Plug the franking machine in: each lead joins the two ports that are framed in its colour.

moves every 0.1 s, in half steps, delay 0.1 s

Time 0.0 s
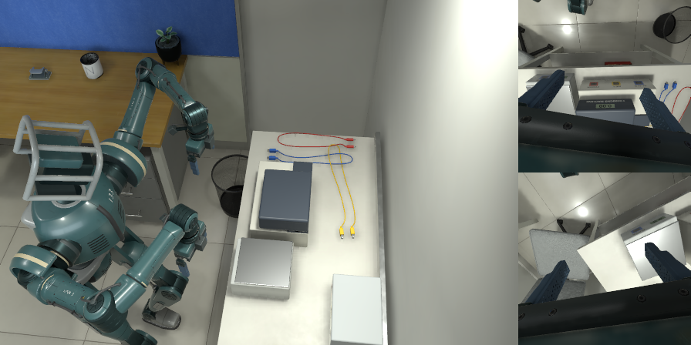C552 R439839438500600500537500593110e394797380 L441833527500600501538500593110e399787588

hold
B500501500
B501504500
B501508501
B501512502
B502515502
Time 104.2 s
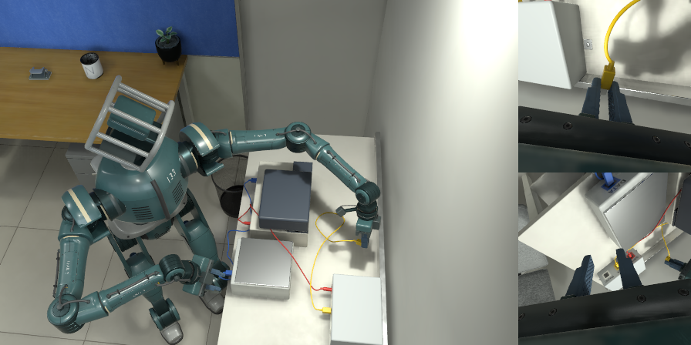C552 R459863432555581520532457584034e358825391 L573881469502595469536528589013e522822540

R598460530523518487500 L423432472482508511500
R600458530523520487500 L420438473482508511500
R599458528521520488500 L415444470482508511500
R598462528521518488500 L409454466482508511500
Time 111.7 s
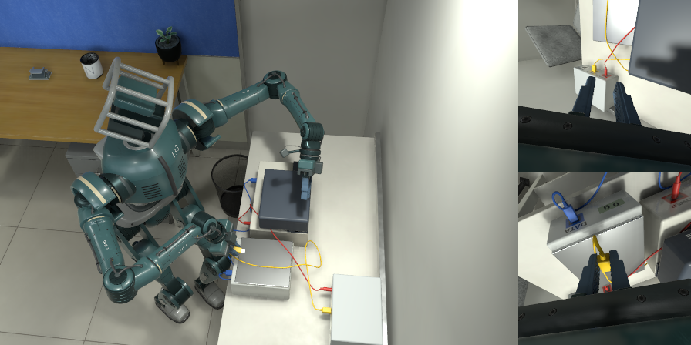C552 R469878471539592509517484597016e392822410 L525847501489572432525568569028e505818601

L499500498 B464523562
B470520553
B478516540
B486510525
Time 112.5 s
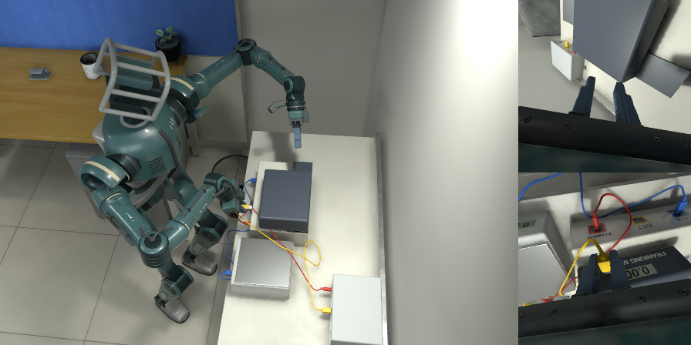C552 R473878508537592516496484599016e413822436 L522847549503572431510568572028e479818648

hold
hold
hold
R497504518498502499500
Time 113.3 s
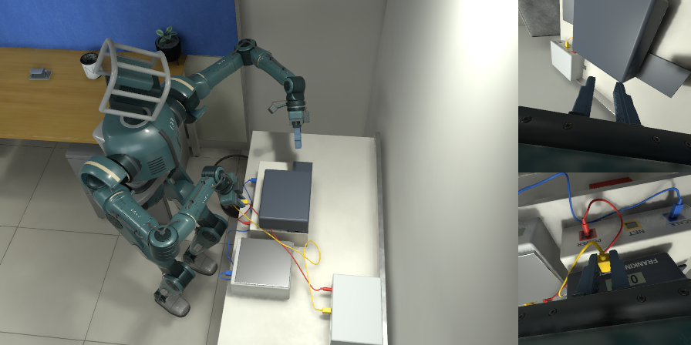C552 R472881517540591510501489599016e419822442 L523847549503573431510568572028e479818648

R487522579489514491500
R489518570490512493500
R488516562491508492500e543502577
R490512546494506493500e529500558
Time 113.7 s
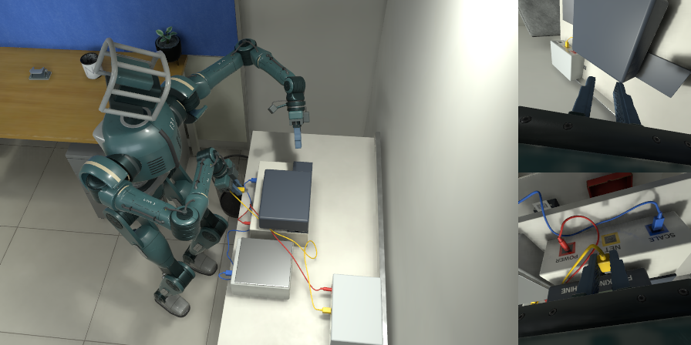C552 R469886534546589498511497599016e433824460 L523847549503573431510568572028e479818648

R494508529495504497500e517502539
Re507504519 Le502502499
R501500502500502500500
hold
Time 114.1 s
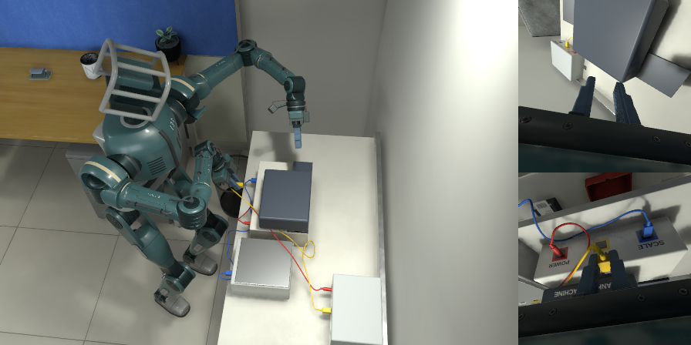C552 R468887539548588494513500599016e437825469 L523846549503573431510568572028e479819648

hold
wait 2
R499500498
hold
hold
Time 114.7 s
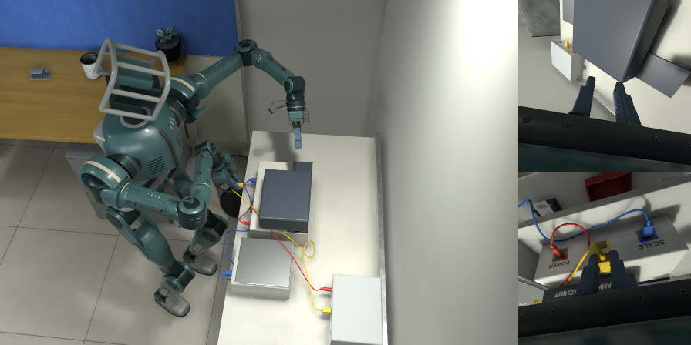C552 R468887539548588494514500599016e437825469 L523847549503573431510568572028e479819648

hold
R506536492501498502500
R511572487
R512584484501498502500
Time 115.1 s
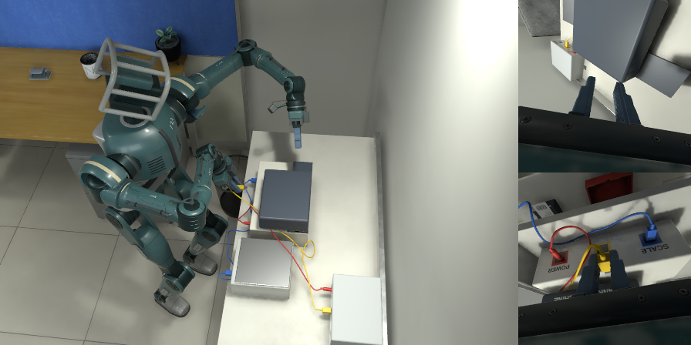C552 R469892538547588494513500599016e437827468 L522847550503572431510568572028e479819648

R512578484501496502500e493534491
R511556488 Le498492501
R512528492
R513510496
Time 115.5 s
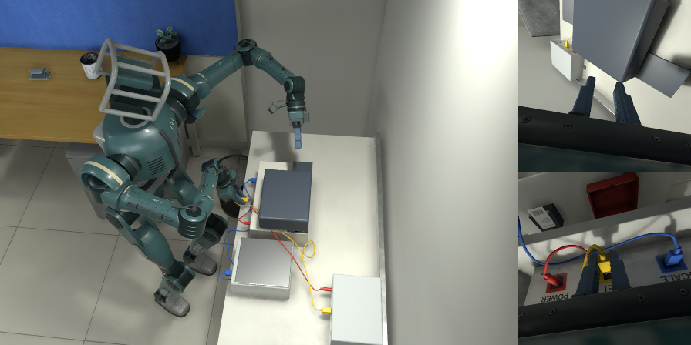C552 R471907535546589495511500599016e436834467 L523847549503572431510568572028e479819648

R514504498
R515500500
R515498500
R520498496
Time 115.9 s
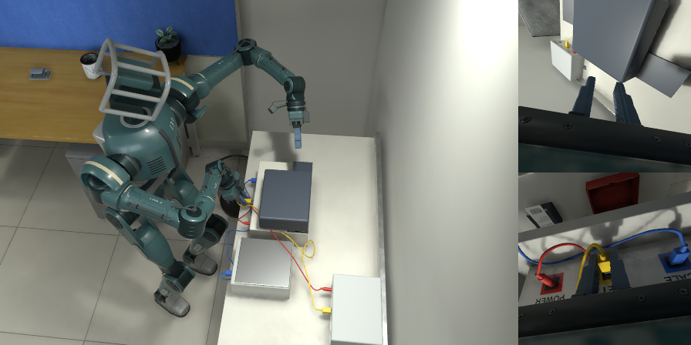C552 R475908535546589495511500599016e436835468 L523847549503572431510568572028e479818648

R524500495
R527500494
R527502494
R527502494
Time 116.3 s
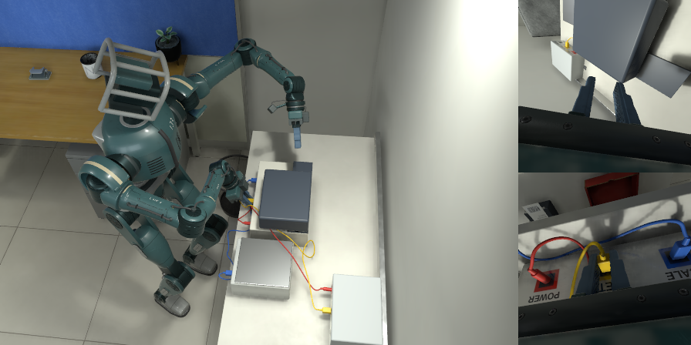C552 R478907535545589496511499599016e436835468 L522846549503572431510568572028e479818648

hold
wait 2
R513502494
R507502496
R501502498
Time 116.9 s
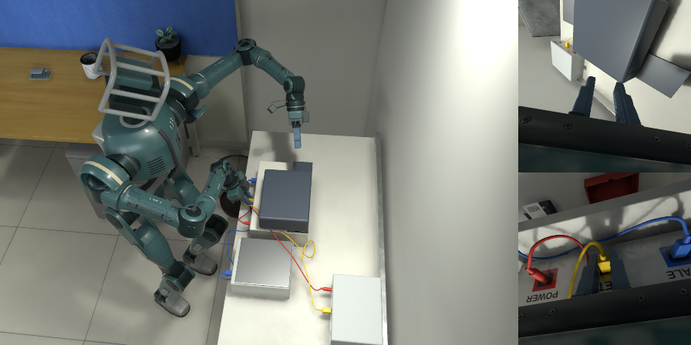C552 R478907535545589496511499599016e436835468 L522847550503572431510568572028e479818648

R497502497
hold
hold
R499502498500500500514
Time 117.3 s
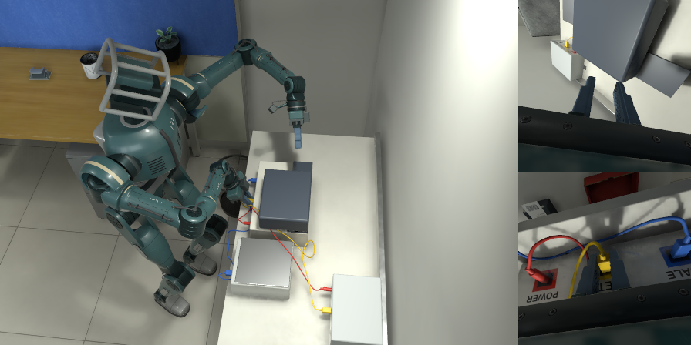C552 R478907535546588496511499599016e436835468 L523847550503572431510568572028e479818648

R499498498
R490476501
R478452502e502466491
R470428502
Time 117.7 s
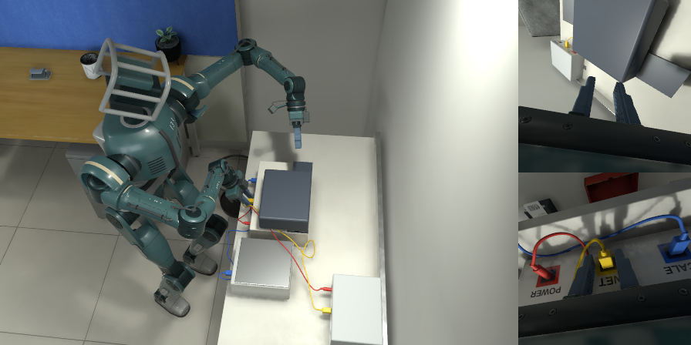C552 R477904534546589496511499599030e435835467 L523847549503572431510568572028e479818648

R466408504
R466406505
R470416504e497452497
R478438504e498458501
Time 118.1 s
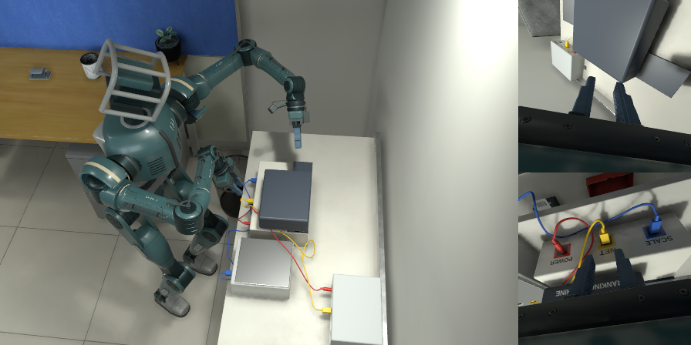C552 R469885535547588496511499599030e435824464 L522847549503572431510568572028e479819648

R486460502e498474501
R494482502e500490500
R498496501
hold
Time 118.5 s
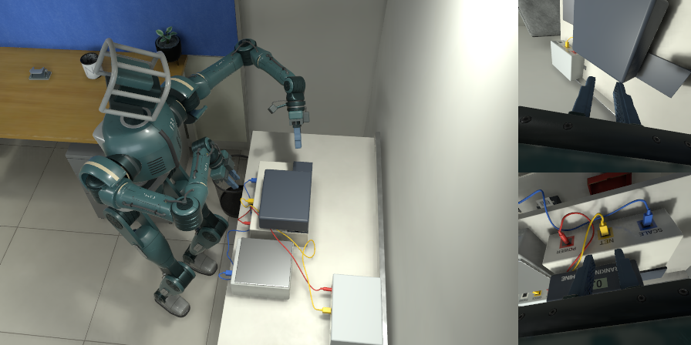C552 R466877536546588496511499599030e435818464 L523847549503572431510568572028e479818648

hold
hold
hold
hold
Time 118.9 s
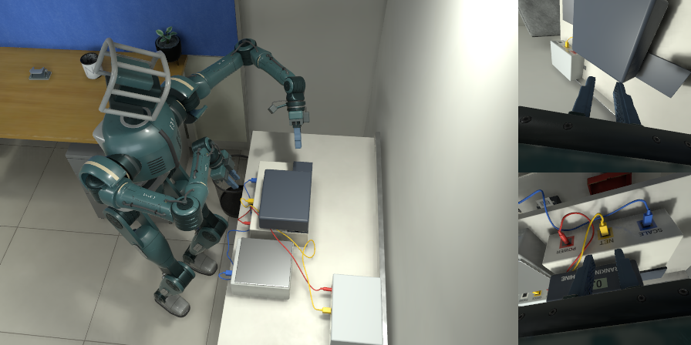C552 R466877536546588496511499599030e435818464 L522847549503573431510568572028e479818648

hold
hold
hold
hold
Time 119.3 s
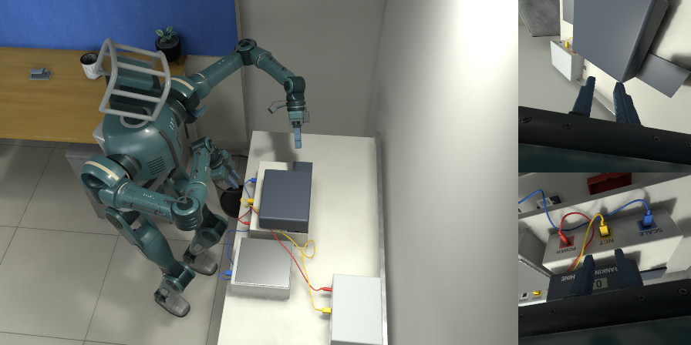C552 R466877536546588496511499599030e435818464 L523847549503572431510568572028e479818648

done
